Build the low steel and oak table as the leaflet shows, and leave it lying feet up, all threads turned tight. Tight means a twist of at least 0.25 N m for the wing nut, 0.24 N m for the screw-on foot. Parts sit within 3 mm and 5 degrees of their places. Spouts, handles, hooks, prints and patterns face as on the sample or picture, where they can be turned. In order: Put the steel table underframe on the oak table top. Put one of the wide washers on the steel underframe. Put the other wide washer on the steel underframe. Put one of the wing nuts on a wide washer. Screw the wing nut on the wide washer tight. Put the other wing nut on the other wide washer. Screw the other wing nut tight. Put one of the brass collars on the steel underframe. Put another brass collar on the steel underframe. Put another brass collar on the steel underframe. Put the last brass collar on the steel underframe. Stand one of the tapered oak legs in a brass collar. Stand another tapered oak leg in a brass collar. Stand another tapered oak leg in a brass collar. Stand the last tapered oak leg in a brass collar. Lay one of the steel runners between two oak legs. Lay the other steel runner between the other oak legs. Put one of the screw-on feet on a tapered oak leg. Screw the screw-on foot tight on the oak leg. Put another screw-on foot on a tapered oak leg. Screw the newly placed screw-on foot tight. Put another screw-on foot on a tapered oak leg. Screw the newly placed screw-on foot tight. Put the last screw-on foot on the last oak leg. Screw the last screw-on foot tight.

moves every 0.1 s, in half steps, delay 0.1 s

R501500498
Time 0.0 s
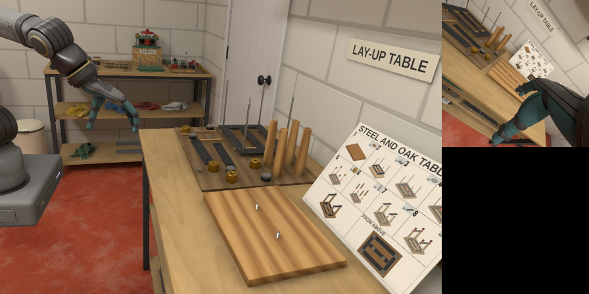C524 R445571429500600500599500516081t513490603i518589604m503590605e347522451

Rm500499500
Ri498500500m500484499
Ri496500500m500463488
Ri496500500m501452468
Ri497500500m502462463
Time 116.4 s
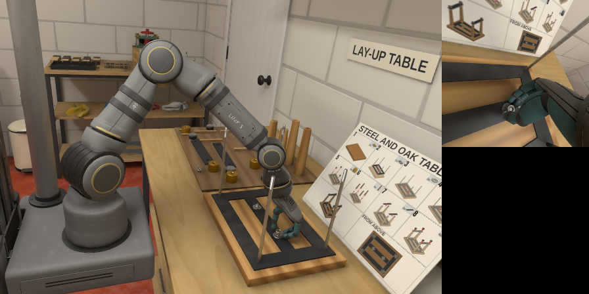C524 R550630424485595526569529434018t512524605i520554605m506555605e471536435

R497496495497656497500t502501499
R495496496497656497500
R494498498498656499500m500498499
R496498499500654500500t502502500
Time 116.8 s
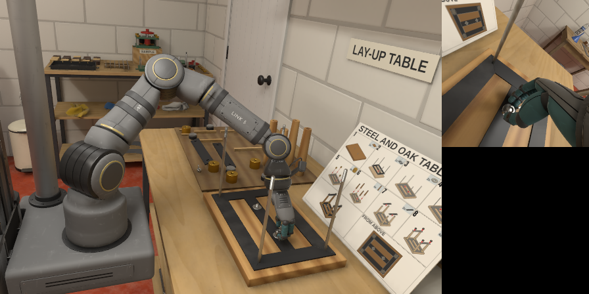C524 R551629423510596528498528404018t512523604i520554605m505555606e472547448

R496498499499638502500t503499500i500503500m500501499
R498488499499558502500m500502499
R501476498499466502500t503498500e484482497
R504466498502392501500m500501499e458444485
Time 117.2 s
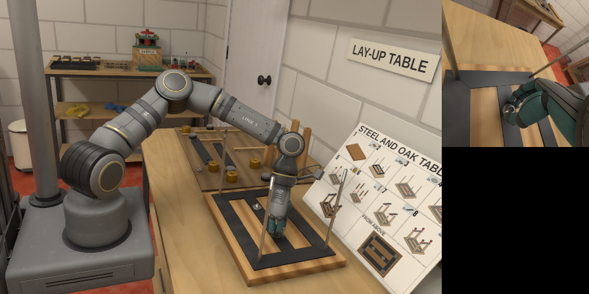C524 R551628423521596520457527414022t514522604i520557605m505556605e476552450

R506464500502354501500t500499500m500501500
R507474501500340500500
R506486502500336500500t498500500
R505494504500336500500
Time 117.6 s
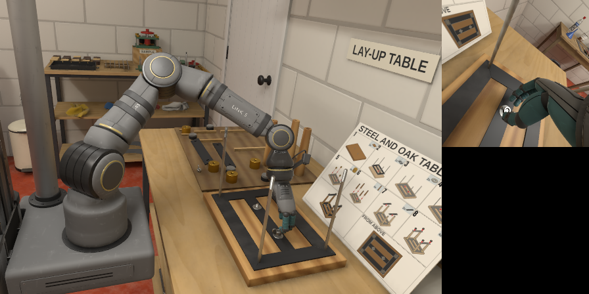C524 R551623424499596530532528410023t514521604i520557605m505557605e469540444

R503498505498336499500
R502498507498336499500
R502496507500334497500t500502500i500497500m500498500
R500494506500334497500t500503500i500498500m500499500
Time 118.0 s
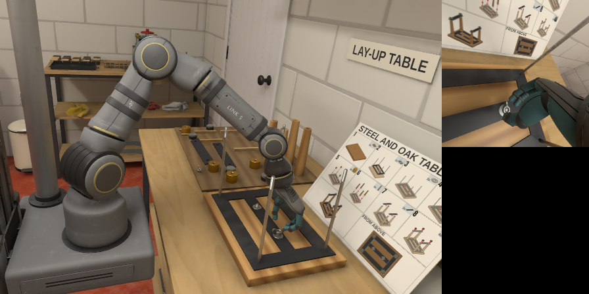C524 R550624425476595518590529467022t513522604i520557605m505557605e470531426

R500494506501334498500t501513497i499493499m500495499
R499494504501336498500t500501500i500499500m501500500
R498496506503336500500t501510497i499494498m500495498
R496498505503334500500t499495502i500502501m500500501e554530464
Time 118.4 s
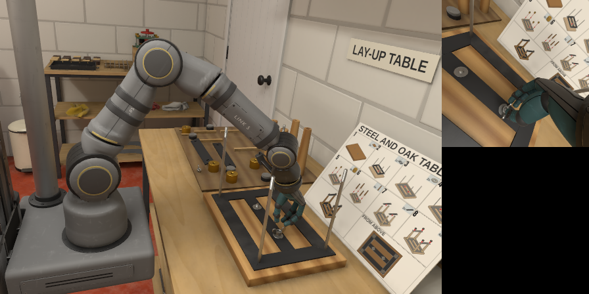C524 R550623425471595492582529549012t513528603i520552605m506554604e476531414

R495500503504336501500
R494506500504344501500i501503501
R494514498504364501500
R497526497503422500500t500499500
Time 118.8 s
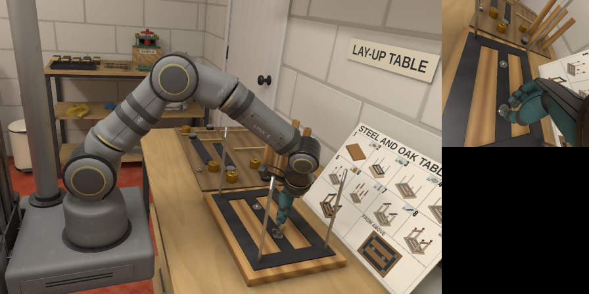C524 R549624424486596474517528594017t512525605i520554605m505554605e484537410

R500534497503488500500
R503532500500558500500
R506524500500606500500
R506514500500636500500
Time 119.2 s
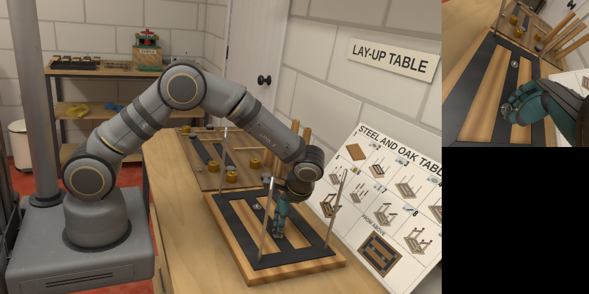C524 R549628424484596476527528592017t512524605i520554605m505554605e485537410

R507506498500648500500
R508502494500652500500
R506500492500654500500
R504500493500654500500t501501500e456486568
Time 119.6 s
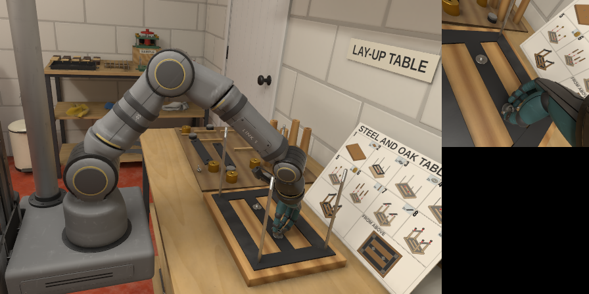C524 R550629425471595495585529544018t512524605i520554605m505555605e478533415

R504500493500654497500t502501500e458496587
R504500493500654497500e464512605
R502500491500654497500e468530619
R501498493498654499500
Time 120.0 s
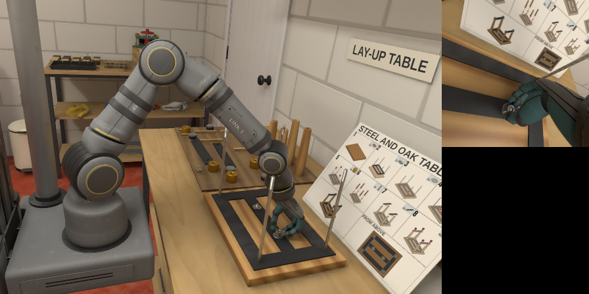C524 R550630424476595518590529467018t512524605i520554605m505555605e473533429

R500496494498654499500t501501499
R500496494497654497500m500499500
R498496496497654497500
R495496496498654499500t502502500
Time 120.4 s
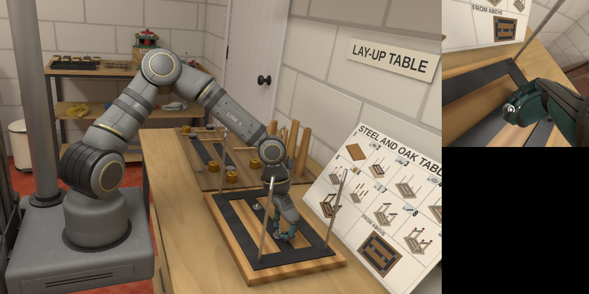C524 R551629424497596529537528412019t512523604i520554605m506555606e470544447

R494498498498656499500m500498499
R494500498499656502500t503503500
R494502500499648502500
R496502499500608503500t504502500
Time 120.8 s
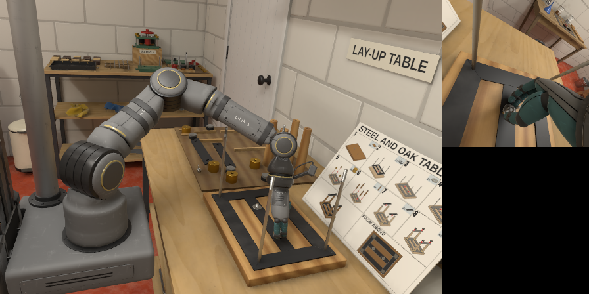C524 R551629423521596521460528413017t511524604i520554605m506554605e475555453

R497502500500564503500t504502500
hold
hold
hold
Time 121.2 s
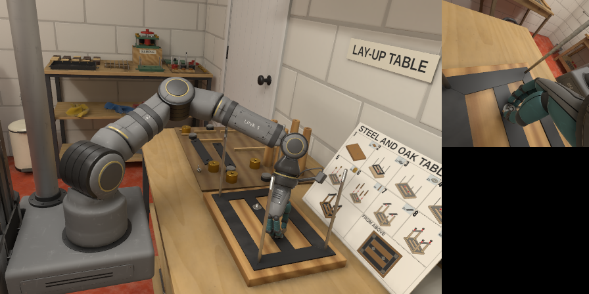C524 R550629423525596515438527427016t513525605i520554605m506554605e479558453

hold
R503488497500450500500t502498500i500503500m499501500
R505476497500400500500t502497500m499502500e458456504
R507464498500360500500t502496500e443432494
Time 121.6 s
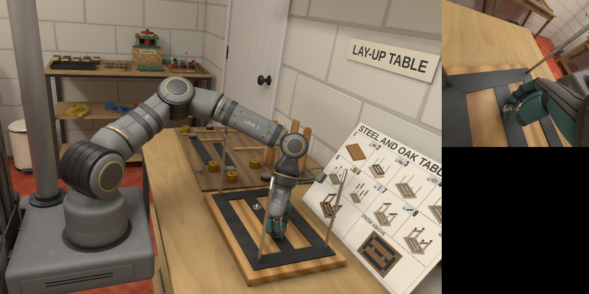C524 R551628423522596520453528416019t514524605i520556605m505555605e476556453

R506462500500352500500t499497500m500502500e446424478
R504472501500388500500
R503484500499432502500t498500500
hold
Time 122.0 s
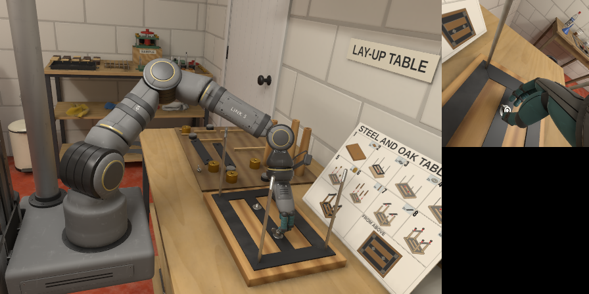C524 R551623424505596529513528405023t514521605i520557605m505557605e469546450

Rt499500500
R500500500500498500500
hold
hold
hold
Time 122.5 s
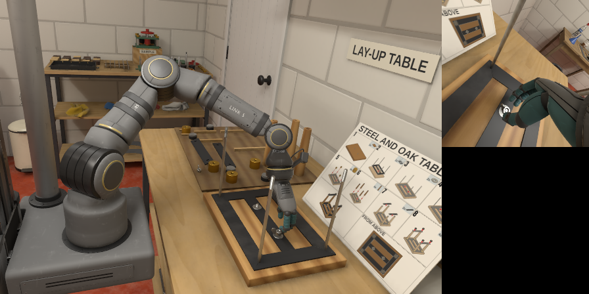C524 R551623424504596529517528405023t513522605i520557605m505557605e469546449

Re504480480
R500500497e506462458
Re510452438
Re511452431
Re512458429
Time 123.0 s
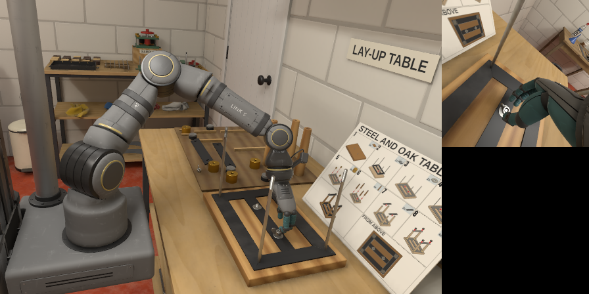C524 R550623423503596529517528405023t513522605i520557605m505557605e470540442

Re514464431
Re514470433
Re513476438
R503496500
